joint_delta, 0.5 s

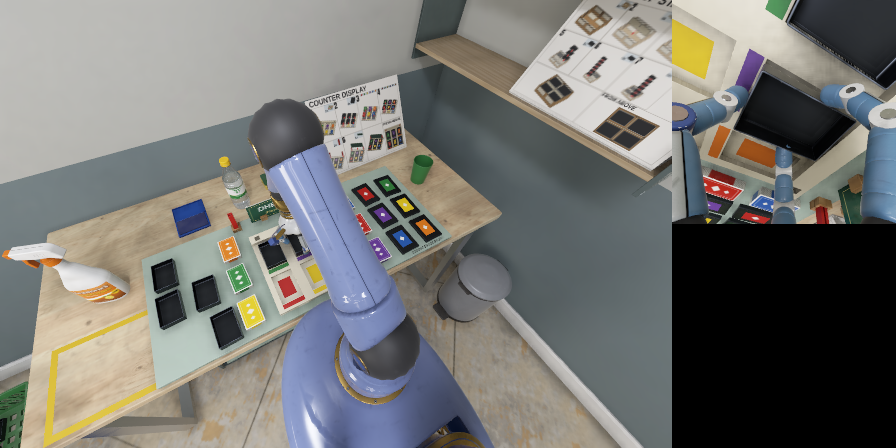R joints -10 38 -10 113 5 31 -2, 473 -2 51, -4 -6 -100, 100 -1 -4, 71, tips 0 -43 146, 38 22 147, -38 22 147. Torso joints 545. Base. Camera 5 117 780, 52 -28 -81, -47 -88 0

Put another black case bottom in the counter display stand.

R499506501495501499502485t500504499i494497499m505497500
